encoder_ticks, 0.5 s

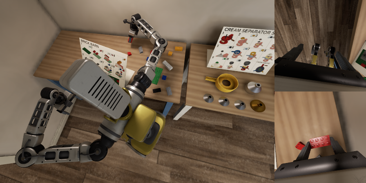R joints 53 88 -43 69 -83 82 -35, 408 -617 87, 33 9 -94, 26 -96 0, 63. L joints 109 37 -87 109 -71 99 -107, 386 121 169, 0 0 -100, 0 -100 0, 110. Torso joints 252. Base. Camera -161 66 907, 28 -29 -92, -85 -51 -10
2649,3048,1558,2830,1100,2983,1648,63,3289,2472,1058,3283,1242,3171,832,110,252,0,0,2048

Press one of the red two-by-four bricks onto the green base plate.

2651,3042,1584,2848,1186,3171,1112,53,3289,2472,1058,3283,1242,3171,833,110,252,0,0,2048
